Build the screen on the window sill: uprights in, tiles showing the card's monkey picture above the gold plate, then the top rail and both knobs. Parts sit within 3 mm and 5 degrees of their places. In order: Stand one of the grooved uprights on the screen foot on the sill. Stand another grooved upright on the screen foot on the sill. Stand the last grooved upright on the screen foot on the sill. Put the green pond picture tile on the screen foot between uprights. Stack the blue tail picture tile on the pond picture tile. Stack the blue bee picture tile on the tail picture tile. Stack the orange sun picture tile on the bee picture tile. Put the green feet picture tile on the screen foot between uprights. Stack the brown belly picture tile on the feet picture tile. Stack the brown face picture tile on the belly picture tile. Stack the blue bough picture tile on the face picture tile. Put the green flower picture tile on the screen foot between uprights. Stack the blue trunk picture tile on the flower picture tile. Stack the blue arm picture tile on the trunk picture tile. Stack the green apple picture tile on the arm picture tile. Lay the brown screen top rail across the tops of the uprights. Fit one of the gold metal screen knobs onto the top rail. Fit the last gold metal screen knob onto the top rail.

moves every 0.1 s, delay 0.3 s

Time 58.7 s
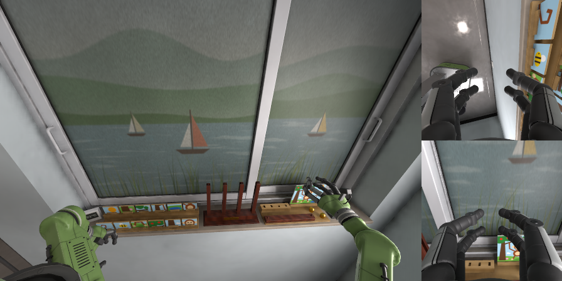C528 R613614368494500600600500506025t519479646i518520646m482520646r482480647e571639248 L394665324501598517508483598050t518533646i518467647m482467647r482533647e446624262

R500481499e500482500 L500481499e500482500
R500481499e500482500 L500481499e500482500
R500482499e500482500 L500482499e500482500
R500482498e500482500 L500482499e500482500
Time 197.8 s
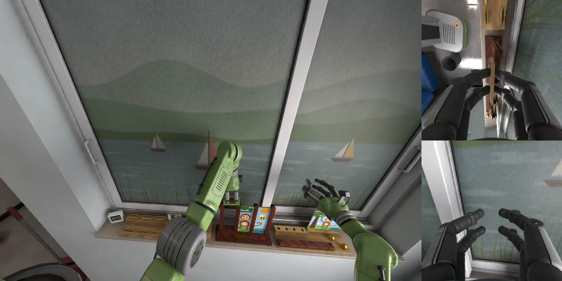C528 R613617368494500600600500506025t519479646i518520646m482520646r482480647e570640247 L524634364511599502507498600000t519508645i518493646m482493646r482508646e482599299

L498501504501500499500
L498502503
L498502501
L498503500
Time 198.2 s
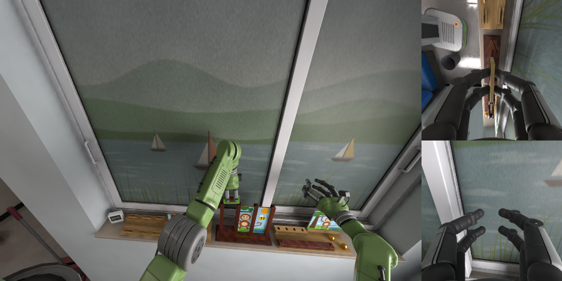C528 R613617368494500600600500506025t519479646i518520646m482520646r482480647e570640247 L524635366511599501507498600000t519508645i518493646m482493646r482508646e482600301

L497504499
L495503499
L495501499
L497502499500500502500
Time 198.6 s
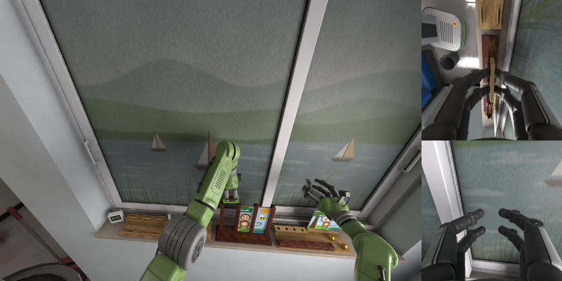C528 R613617368494500600600500506025t519479646i518520646m482520646r482480647e570640247 L523636367512599502507497600000t519508645i518493646m482493646r482508646e482601301

L499503499500500504500
L501504499500500505500
L502504498501500505500
L502504498501500504500
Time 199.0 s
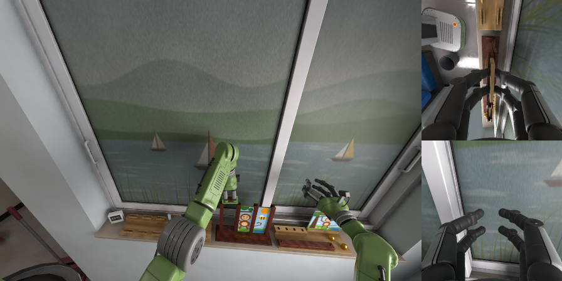C528 R613617368494500600600500506025t519479646i518520646m482520646r482480647e570640247 L522638367509600502507497600000t519508645i518493646m482493646r482508646e483601301

L501504499500500503500
L501504499500500502500
L500503499
L500501498500500501500
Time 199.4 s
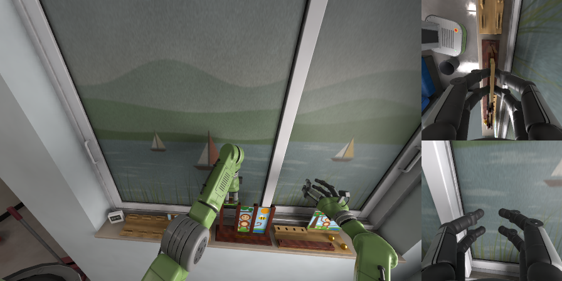C528 R613618368494500600600500506025t519479646i518520646m482520646r482480647e570640247 L523639367504600503507497600000t519508645i518493646m482493646r482508646e484601301

hold
hold
hold
L498502499t500482491i500526486m500527485r500471484
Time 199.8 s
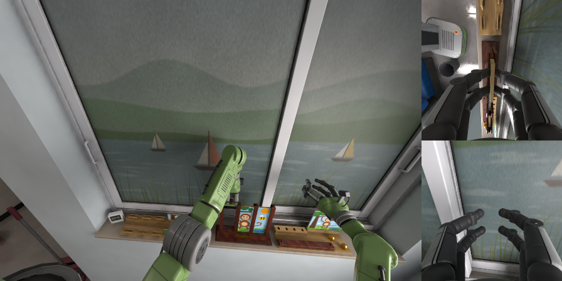C528 R613617368494500600600500506025t519479646i518520646m482520646r482480647e570640247 L524641366502600502507498600000t519508645i518493646m482493646r482508646e486601301

L498506499501500500500t500487493i500520490m500521489r500477488
L499513499t500490495i500515493m500516492r500482491
L500517499503501500500t500492496i500512495m500513494r500485493
L499519499507501500500t500493497i500510496m500511495r500487494
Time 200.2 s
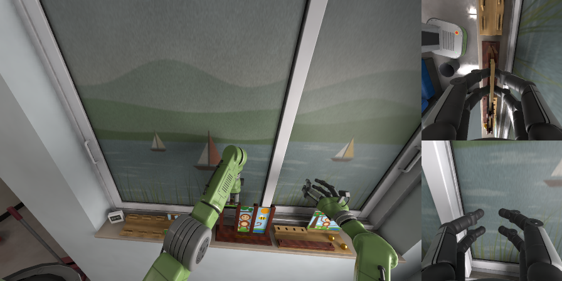C528 R613617368494500600600500506025t519479646i518520646m482520646r482480647e570640247 L524642367501600503507497600000t519508645i518492646m482492646r482508646e485602301

L499520498510500500500t500494497i500508497m500510496r500489495
L499519496514500499500t500495498i500507498m500508497r500491496
L499518496518500499500t500495498i500506498
L498517496519500499500t500495498i500505498m500507498r500491497
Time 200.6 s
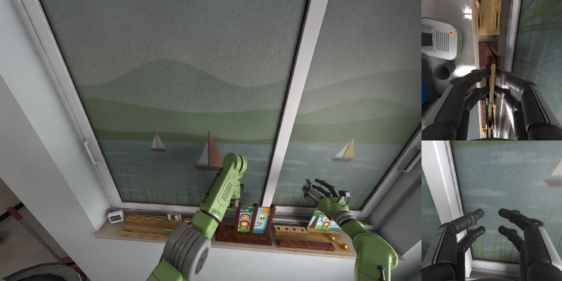C528 R613618368494500600600500506025t519479646i518520646m482520646r482480647e570640247 L524651367501599513507487599002t519510646i518492646m482492647r482509647e484611297

L498518497519500498500t500495498i500504498m500506498r500492496
L498519497519500498500t500495498i500503499m500505498r500491496
L499521497517500498500t500495498r500491496
L499524498513500499500t500495498m500504499
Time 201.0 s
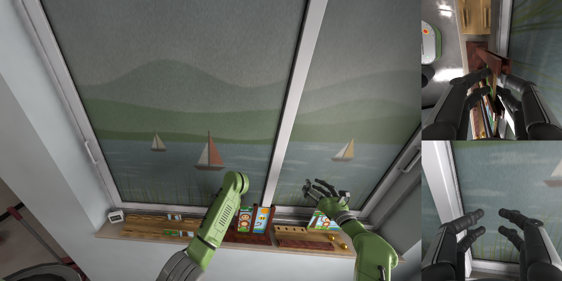C528 R613617368494500600600500506025t519479646i518520646m482520646r482480647e570640248 L524657367503593536507464593003t519511646i518492646m482492647r482510648e480626285

L499529499509500499500
L499533500
L499536500
L499537501
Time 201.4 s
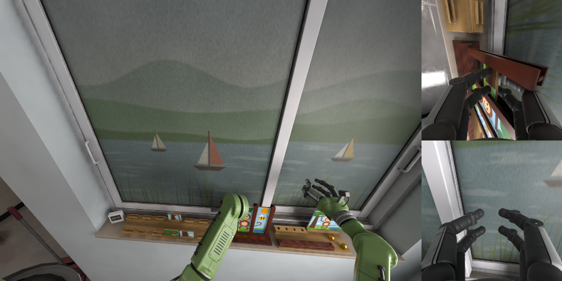C528 R613617368494500600600500506025t519479646i518520646m482520646r482480647e570640248 L524669366504584554506446584005t519512647i518491646m482491647r482511648e475637275

L499537501
L499531500
L499525500
L499516501
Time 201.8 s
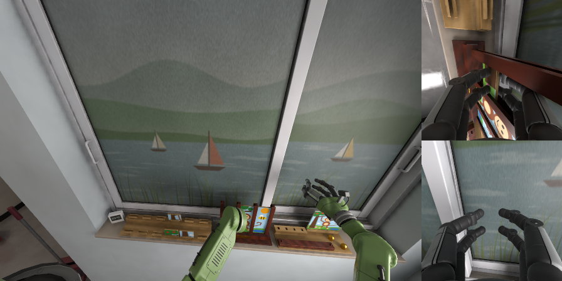C528 R613618368494500600600500506025t519479646i518520646m482520646r482480647e570640248 L524682366504584554506446584006t519512647i518491646m482491647r482511648e474641273

L499509501
hold
hold
hold
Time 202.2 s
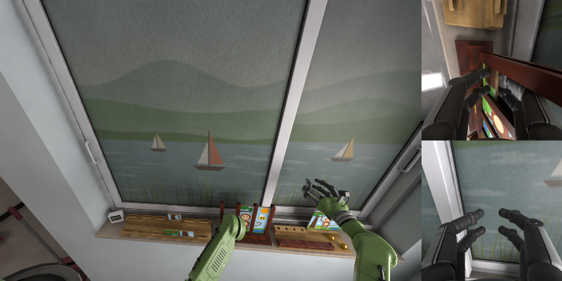C528 R613617368494500600600500506025t519479646i518520646m482520646r482480647e570640248 L524690366504584554506446584005t519512647i518491646m482491647r482511648e473643273

Lt500497499i500502500m500503500r500495498
L499498501t500499500i500501500m500501500r500499500
L499495501t500501500i500499500m500499500r500501500
L499491500t500502500i500498500m500498500r500502500
L498485494t500502500i500498500m500498500r500502500
L498482487t500503499i500497499m500498499r500503499
L496482479t500507500i500491500m500491500r500509499
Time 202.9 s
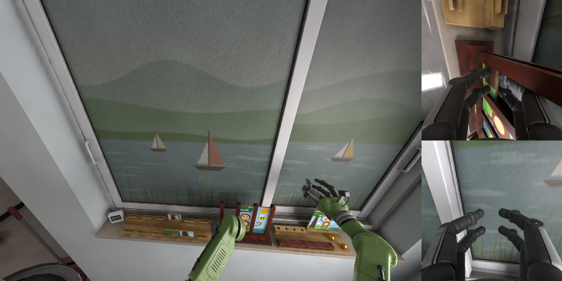C528 R613618368494500600600500506025t519479646i518520646m482520646r482480647e570640248 L524689366504584554506446584008t519513648i518489647m482489647r482512648e473643272

L494483473t500510499i500488500m500488500r500511498
L487486474499500500500t500507499m500490500r500508499
L478490479498500500500t500503499r500504499
L466493489497500501500i500498500e484495486
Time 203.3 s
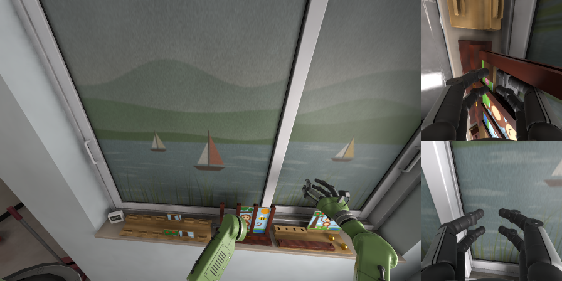C528 R613618368494500600600500506025t519479646i518520646m482520646r482480647e570640247 L523682360505584554506445584019t519519647i518484646m482484647r482518647e470643267

L458496497495500501500t500499500r500499500
L454497504492500501500
L454498507490499501500
L457499508488499501500
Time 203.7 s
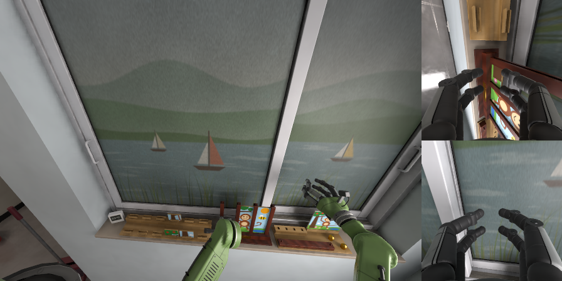C528 R613617368494500600600500506025t519479646i518520646m482520646r482480647e570640248 L510678353504586551507449586032t519524646i518477647m482477647r482524646e463642261

L461501508486500502500
L465501509483500502500
L467502510482499502500
L468504510483499502500
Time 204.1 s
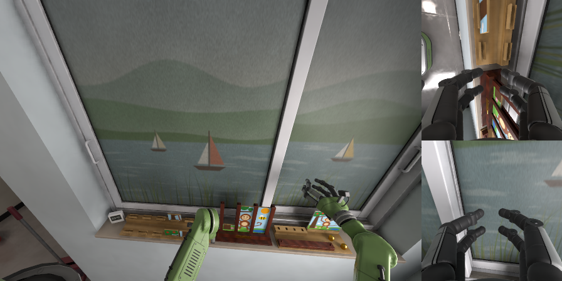C528 R613617368494500600600500506025t519479646i518520646m482520646r482480647e570640248 L495678356504592538507462592031t519523646i518477647m482477647r482523647e462639265

L469507508485500502500
L470510507489500501500
L472514506492500501500
L477516505
